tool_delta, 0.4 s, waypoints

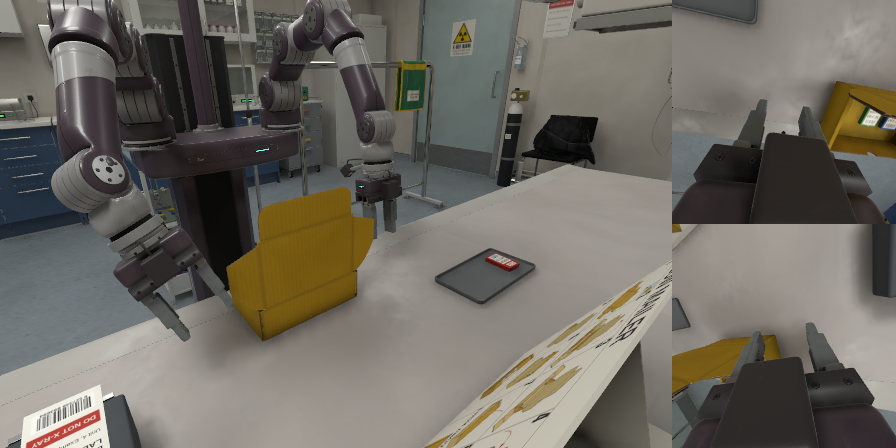R -198 306 407, 46 89 -1, -76 38 -52, 60. L 93 318 716, 6 99 -10, -80 -1 -60, 47. Base. Camera 428, -1 39 92, 100 3 0

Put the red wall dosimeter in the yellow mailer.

R500500500500500500500 L567370518501519504500 B500500500
